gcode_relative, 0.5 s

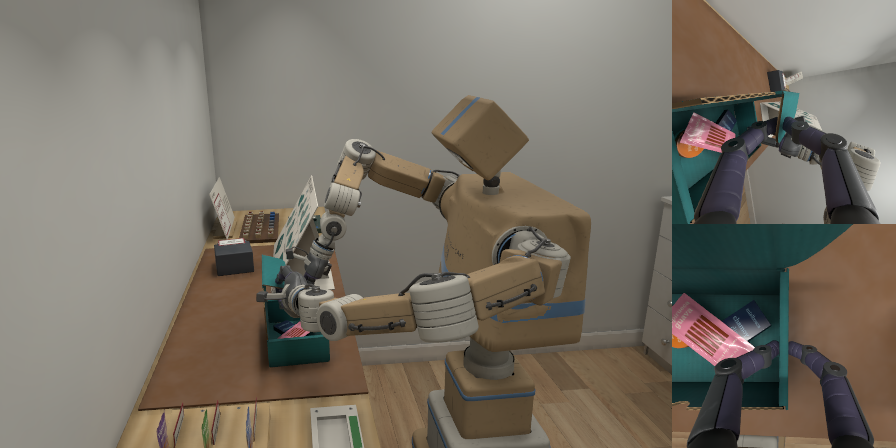R 484 -126 58, 42 1 -91, 1 -100 0, 3, tips 0 -10 145, 0 9 146. L 525 57 199, 32 -93 -16, -9 -20 98, 0, tips 0 5 145, 0 -8 146. Base. Camera 487 1186 693, -8 -95 -30, -100 9 -3

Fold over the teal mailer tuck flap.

T1 G91 G1 X0.0 Y0.0 Z0.0 A0.0 B0.0 C0.0 S0.0
T2 G91 G1 X8.3 Y0.3 Z-13.0 A8.2 B-20.6 C-5.4 S0.0
T2 M100 (thumb) 0.0 0.4 1.1
T2 M100 (index) 0.0 -0.3 -1.5
